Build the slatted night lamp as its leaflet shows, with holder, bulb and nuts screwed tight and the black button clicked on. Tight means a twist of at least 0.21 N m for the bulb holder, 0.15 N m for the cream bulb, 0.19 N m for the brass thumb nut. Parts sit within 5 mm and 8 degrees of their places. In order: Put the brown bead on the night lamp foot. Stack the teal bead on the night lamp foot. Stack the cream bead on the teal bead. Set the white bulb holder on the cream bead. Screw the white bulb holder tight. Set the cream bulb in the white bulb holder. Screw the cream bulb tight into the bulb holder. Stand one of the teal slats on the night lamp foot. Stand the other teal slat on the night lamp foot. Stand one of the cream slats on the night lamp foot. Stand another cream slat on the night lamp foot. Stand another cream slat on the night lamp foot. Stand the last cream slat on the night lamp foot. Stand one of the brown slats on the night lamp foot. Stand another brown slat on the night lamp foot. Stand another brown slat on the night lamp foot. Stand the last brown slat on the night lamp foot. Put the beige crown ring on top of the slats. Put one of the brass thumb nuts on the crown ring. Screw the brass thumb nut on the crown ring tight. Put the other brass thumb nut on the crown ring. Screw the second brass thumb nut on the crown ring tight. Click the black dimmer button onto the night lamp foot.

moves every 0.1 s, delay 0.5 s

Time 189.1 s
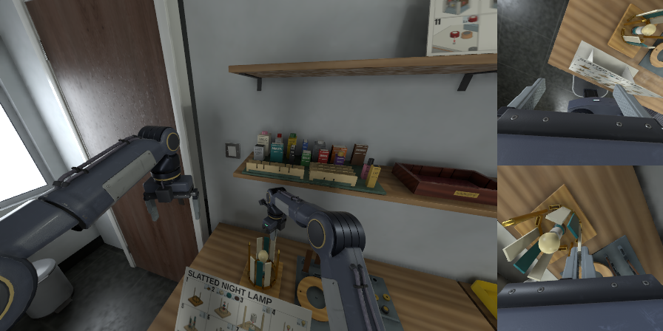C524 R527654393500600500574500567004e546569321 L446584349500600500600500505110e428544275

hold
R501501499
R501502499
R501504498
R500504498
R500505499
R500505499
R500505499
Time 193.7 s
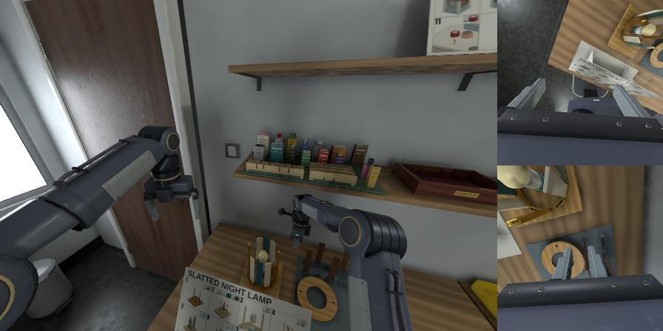C524 R557658387500600500539500592024e565566315 L446584349500600500600500505110e428544275

hold
hold
hold
hold
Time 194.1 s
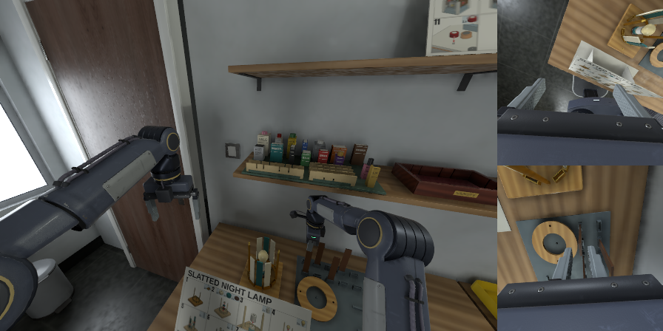C524 R567658384500600500531500595024e570565313 L446584349500600500600500505110e428544275

hold
R499499499
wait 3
R500509499
R500518499
R500520498
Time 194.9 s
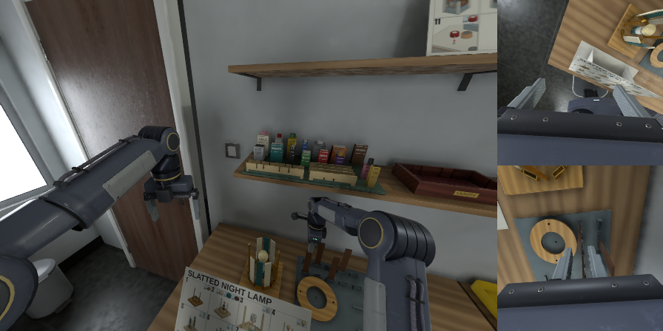C524 R567658384500600500531500595024e570565313 L446584349500600500600500505110e428544275

R500514499500500500476
R500507499
R500502499
R500500499
hold
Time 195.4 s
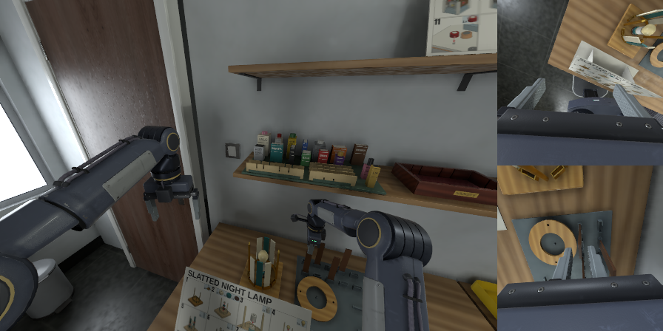C524 R567663384500600500531500595024e570567315 L446584349500600500600500505110e428544275

hold
hold
hold
R500487499
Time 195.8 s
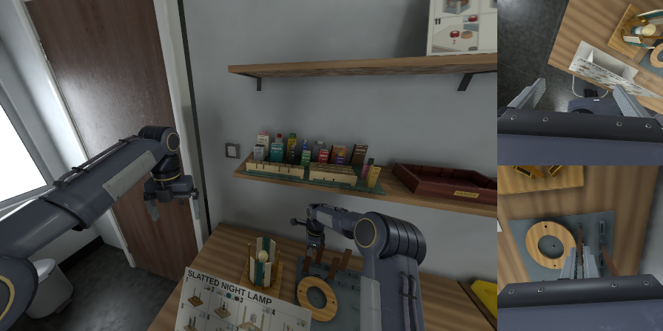C524 R567666384500600500531500595004e570568316 L446584349500600500600500505110e428544275

R499475498500501500500
R492473495500503500500
R484481490500506500500
R472487483500510500500
R463492477500513500500
R457493472500514500500
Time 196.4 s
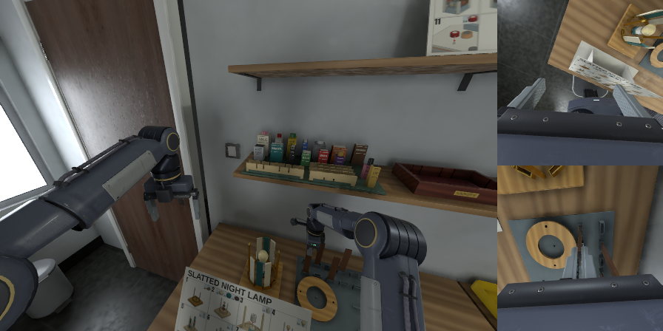C524 R567663384500600500531500595004e570566314 L446584349500600500600500505110e428544275

R456493469500515500500
R455491468500516500500
R456490468499516500500
R454489470499516500500
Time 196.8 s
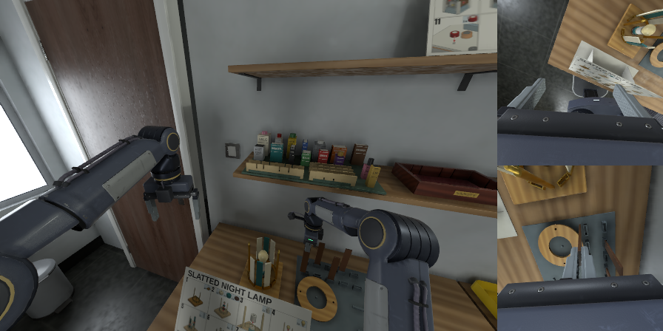C524 R559656379500600500541500591004e566559309 L446584349500600500600500505110e428544275

R454489474500516500500
R451488480500516500500
R451486488500516501500
R450486499500516501500
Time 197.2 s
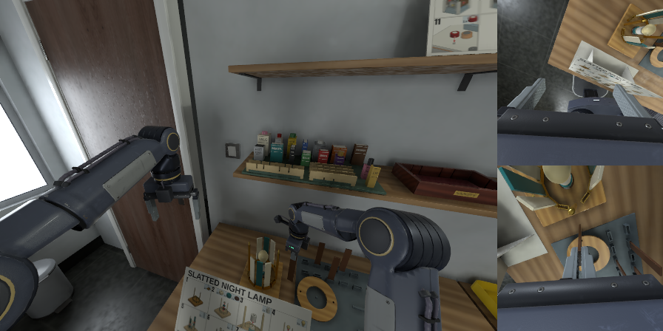C524 R540653366500600501561499579004e558552301 L446584349500600500600500505110e428544275

R451486509500515500500
R455489520500515500500
R460493528500515501500
R472500533500514501500
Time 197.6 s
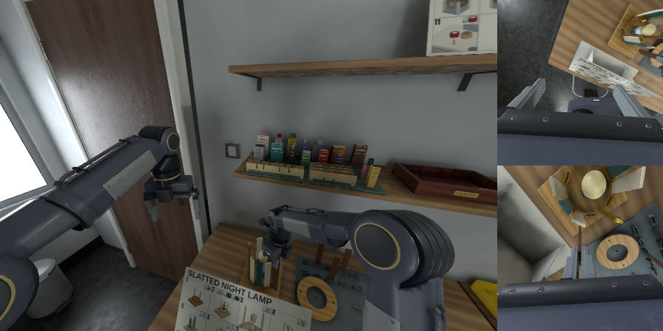C524 R520648357501600500577499563004e550549297 L446584349500600500600500505110e428544275

R483507534500513500500
R499515529501512500500
R509520522501510501500
R512521513501507501500e497511511
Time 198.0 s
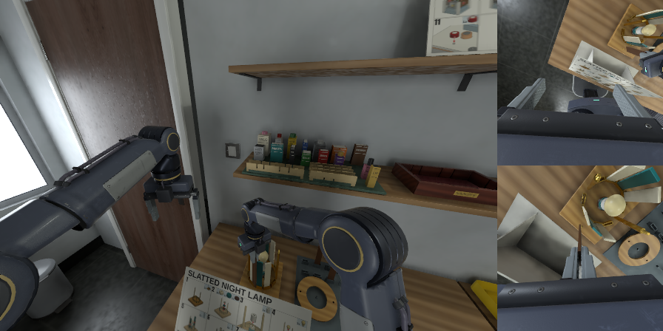C524 R498643364500600500591500541004e537553303 L446584349500600500600500505110e428544275

R510521505500504500500
R505513500500502500500
R502504499
hold
